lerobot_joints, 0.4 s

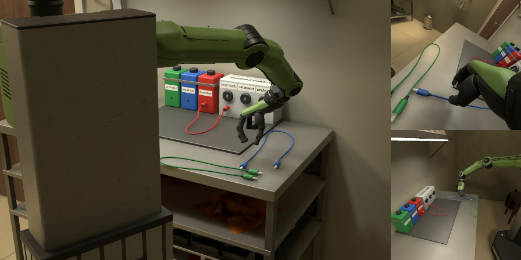R joints -58 86 40 66 75, 218 -675 67, -6 11 -99, 95 31 -2, 28, tips 15 26 125, 24 68 125, 6 68 125, -10 40 66. Torso joints 701. Base. Camera -894 333 654, 76 -54 -35, -58 -81 0
{"j1.pos": -58.2, "j2.pos": 86.0, "j3.pos": 40.2, "j4.pos": 65.8, "j5.pos": 74.7, "grip.pos": 29, "thumb_x.pos": 14.8, "thumb_y.pos": 25.6, "thumb_z.pos": 124.7, "index_x.pos": 23.9, "index_y.pos": 68.1, "index_z.pos": 125.1, "middle_x.pos": 6.4, "middle_y.pos": 68.2, "middle_z.pos": 125.1, "ring_x.pos": -10.0, "ring_y.pos": 40.5, "ring_z.pos": 66.1, "t1.pos": 700.6, "forward.pos": 0.0, "left.pos": 0.0, "turn_left.pos": 0.0}

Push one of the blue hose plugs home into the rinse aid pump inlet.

{"j1.pos": -58.2, "j2.pos": 86.0, "j3.pos": 40.4, "j4.pos": 65.6, "j5.pos": 74.8, "grip.pos": 29, "thumb_x.pos": 14.7, "thumb_y.pos": 25.7, "thumb_z.pos": 124.7, "index_x.pos": 23.9, "index_y.pos": 68.1, "index_z.pos": 125.2, "middle_x.pos": 6.4, "middle_y.pos": 68.0, "middle_z.pos": 125.1, "ring_x.pos": -10.0, "ring_y.pos": 39.8, "ring_z.pos": 65.5, "t1.pos": 700.6, "forward.pos": -65.4, "left.pos": -2.3, "turn_left.pos": 4.1}
